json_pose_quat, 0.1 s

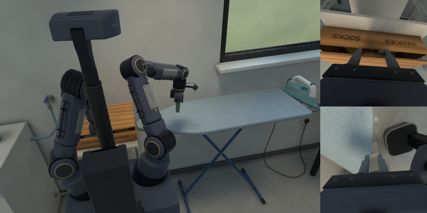R 375 -364 1042, 0 9 -100, -97 24 2, 22. L 394 71 945, 53 0 -85, 0 100 0, 60. Base. Camera -679 -96 1745, 84 -13 -53, -20 -98 -7
{"right": {"position": [0.375, -0.364, 1.042], "rotation": [0.027, -0.615, 0.787, 0.036], "gripper": 0.022}, "left": {"position": [0.394, 0.071, 0.945], "rotation": [0.277, 0.001, 0.961, 0.000], "gripper": 0.060}, "base": [0.000, 0.000, 0.000]}

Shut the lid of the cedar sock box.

{"left": {"position": [0.391, 0.071, 0.942], "rotation": [0.274, 0.000, 0.962, 0.005], "gripper": 0.057}}
